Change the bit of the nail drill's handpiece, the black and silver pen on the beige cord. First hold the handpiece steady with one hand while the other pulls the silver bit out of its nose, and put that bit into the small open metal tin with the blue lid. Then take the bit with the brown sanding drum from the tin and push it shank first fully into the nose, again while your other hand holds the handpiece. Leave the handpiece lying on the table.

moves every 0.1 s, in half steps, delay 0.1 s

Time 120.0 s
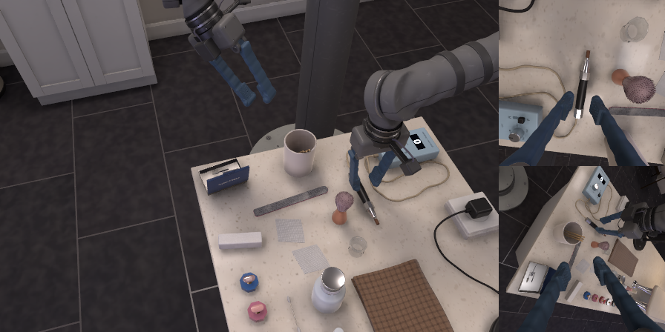C553 R504657410553581475569442457040e423605496 L560700390500600499403499474029e635619423

L500370500
L502394501
L502436501
hold
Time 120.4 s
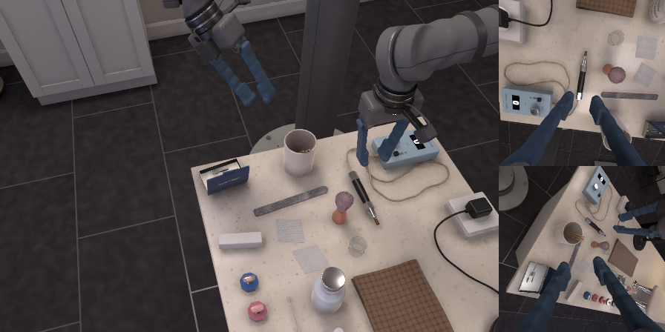C553 R504657410553581475569442457040e423605496 L560678390499600499403499474029e638607422

hold
hold
hold
hold
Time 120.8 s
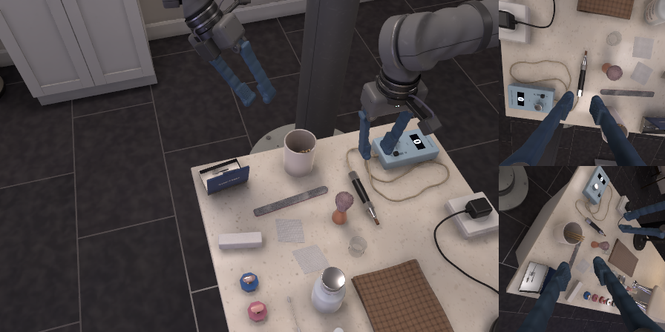C553 R504657410553581475569442457040e423605496 L560675390500600500403500474029e637606422

hold
hold
hold
hold
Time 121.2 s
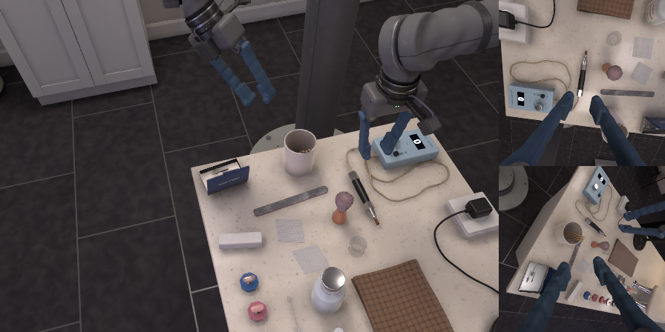C553 R504657410553581475569442457040e423605496 L560675390500600500403500474029e637606422

hold
hold
hold
hold
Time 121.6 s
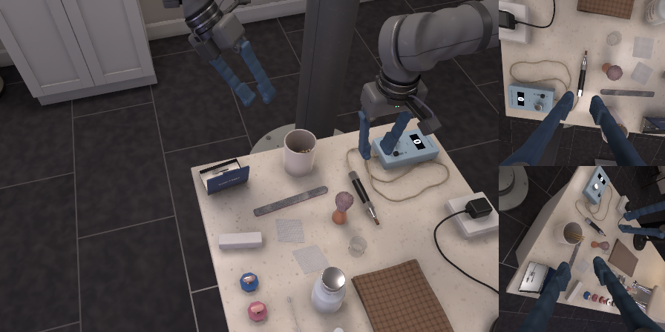C553 R504657410553581475569442457040e423605496 L560675390500600500403500474029e637606422

done
